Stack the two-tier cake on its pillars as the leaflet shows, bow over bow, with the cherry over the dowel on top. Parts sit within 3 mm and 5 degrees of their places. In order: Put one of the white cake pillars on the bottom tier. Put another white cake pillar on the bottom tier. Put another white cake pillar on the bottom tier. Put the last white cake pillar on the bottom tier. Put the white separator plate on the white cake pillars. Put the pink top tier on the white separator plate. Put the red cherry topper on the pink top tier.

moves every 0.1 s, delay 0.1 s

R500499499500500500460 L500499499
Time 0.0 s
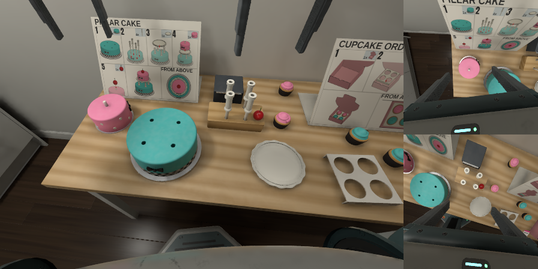C554 R539552344500600500600500508128e618500316 L417563382500600500600500508128e379509307

R497507502500500500460
R493519507500500500460
R488532512500500500460
R485542517500500500466e487518520
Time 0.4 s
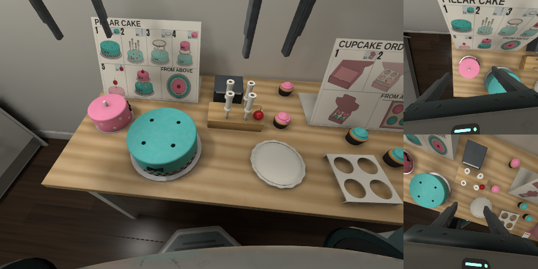C554 R537558346500600500600500508049e616502319 L417563382500600499600500508128e379509308

R482548519e485521522
R482550519e484522522
R481550519
R482549519
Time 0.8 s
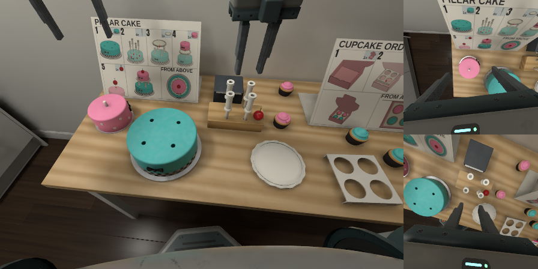C554 R531574352500600499600500508046e611509326 L417563382500600499600500508128e379509307

R483545518
R486538515
R491526510
R495514505
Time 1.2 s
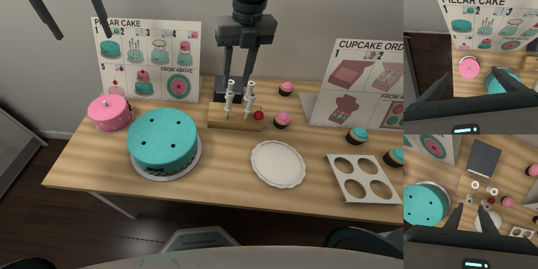C554 R526588358500600499600500508046e606516331 L417563382500600499600500508128e379509307

hold
hold
hold
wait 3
R501498498
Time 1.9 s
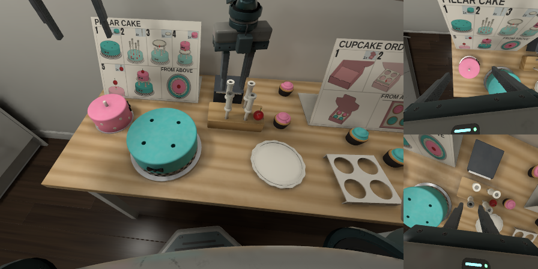C554 R525589359500600500600500508046e606517332 L417563382500600499600500508128e379509307

hold
hold
hold
R500512499e497505503
R499524500e497511505
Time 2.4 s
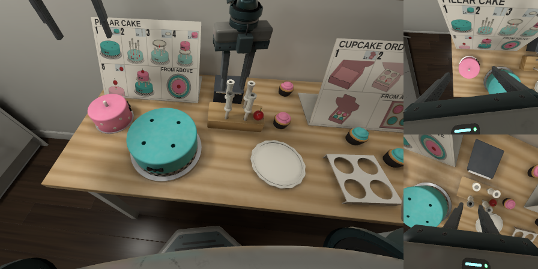C554 R525590359500600500600500508046e606517332 L417563382500600499600500508128e379509307

R499529500
R500524500
R500515499
hold
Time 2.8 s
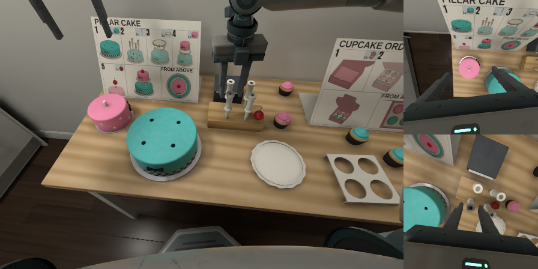C554 R525598359500600500600500508046e606521333 L417563382500600499600500508128e379509307

hold
hold
hold
R500499499500500500460
R500499499500500500460
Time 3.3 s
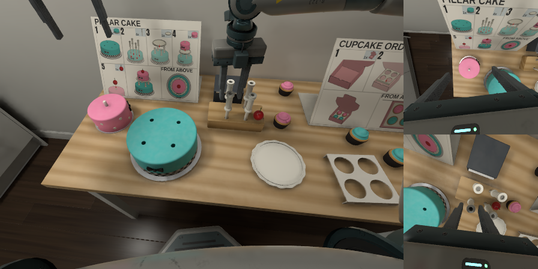C554 R525599359500600500600500508038e606522333 L417563382500600499600500508128e379509307

R500499499500500500462
hold
R501491499
R501476499
R500460499
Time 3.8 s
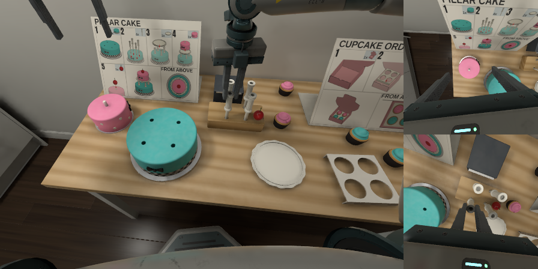C554 R525598359500600500600500508025e606520333 L417563382500600499600500508128e379509307

R499449499e497476493
R494444496e493470492
R487442491
R475448484
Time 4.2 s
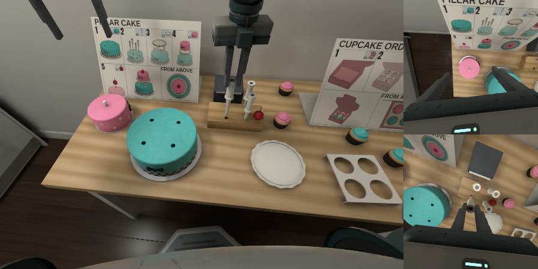C554 R524582358500600500600500508025e604511330 L417563382500600499600500508128e379509307

R462459477
R452473472
R447486469e454482507
R444494468e451484507
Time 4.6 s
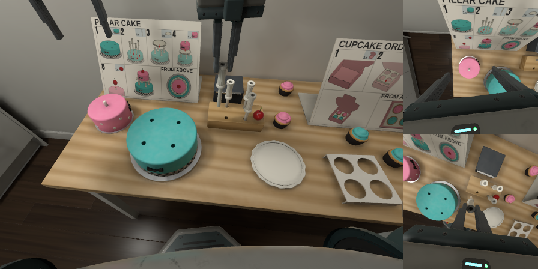C554 R511569351500600500600500508025e592503331 L417563382500600499600500508128e379509307

R444498467e449487506
R443499467e448489505
R444500466
R443500466
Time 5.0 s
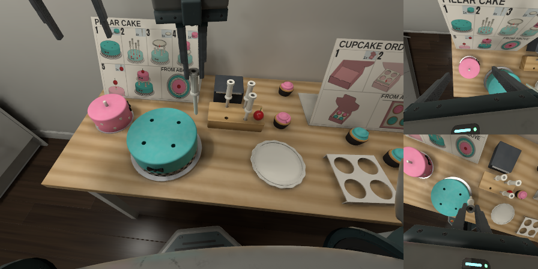C554 R492568341501600500600499508025e574498333 L417563382500600499600500508128e379509307

R444500466
R443500467e443494497
R444500467e443494494
R449503470e448497493
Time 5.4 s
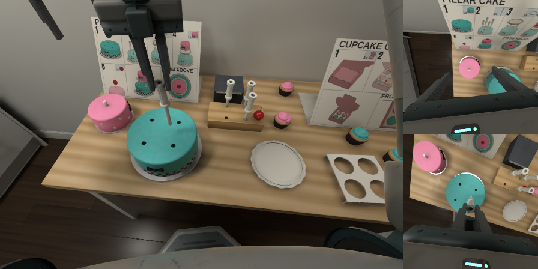C554 R471568329501600500600499508025e555495332 L417563382500600499600500508128e379509307

R458508474
R471510482
R485507490
hold
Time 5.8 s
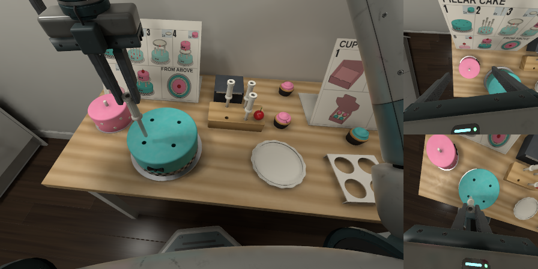C554 R460571322501600500600499508025e543495330 L418563382500600499600500508128e380509308

R500500498
hold
hold
R500508499
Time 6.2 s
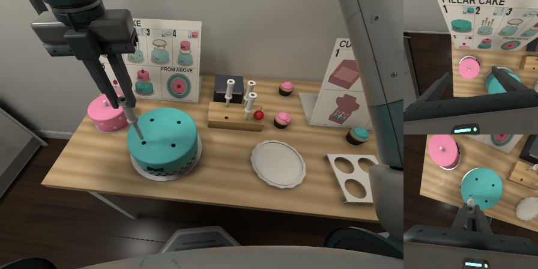C554 R459571322500600500600500508025e543495330 L418563382500600499600500508128e380509307

R500516499
R501524499
R501529499
R502535499
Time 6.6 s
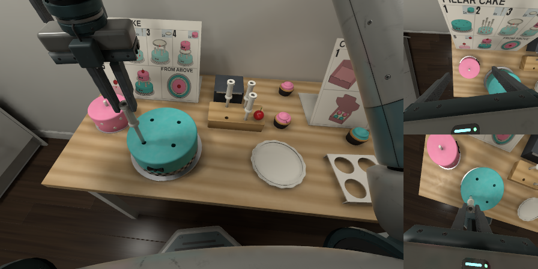C554 R458577322500600500600500508025e542499332 L418563382500600499600500508128e380509307

R501540499e495519509
R502541500
R501538499
R502530499
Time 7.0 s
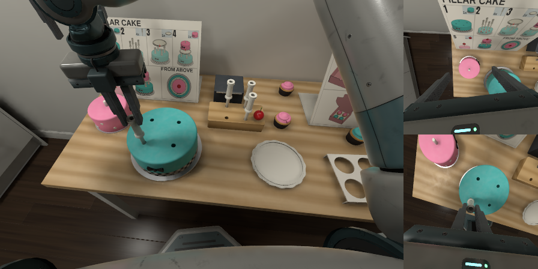C554 R458590322500600500600500508025e540505335 L418563382500600499600500508128e380509307

R502521499
R501512499
hold
R501501499
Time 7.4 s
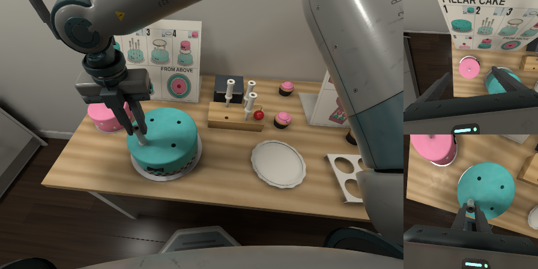C554 R459597322500600500600500508025e539508336 L418563382500600499600500508128e380509307

hold
hold
R501500499500500500521
hold
R501500499
